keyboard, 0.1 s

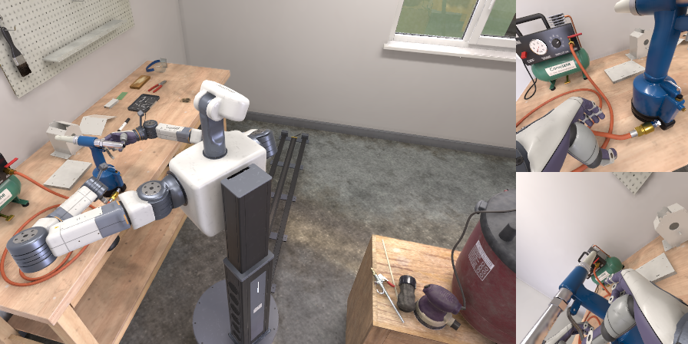R -650 900 1175, -23 0 -97, -97 -1 23, 72, tips 15 -12 123, 15 106 124, 6 44 74, -10 40 66, -22 38 59. L -661 1013 961, 8 92 39, 98 0 -20, 57, tips 15 -11 125, 21 -82 125, 4 -83 125, -13 -83 121, -27 -86 109. Base. Camera 1116, 1 66 75, 100 -1 0

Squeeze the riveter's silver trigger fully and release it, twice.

R> a1 s2 i1 L> x1
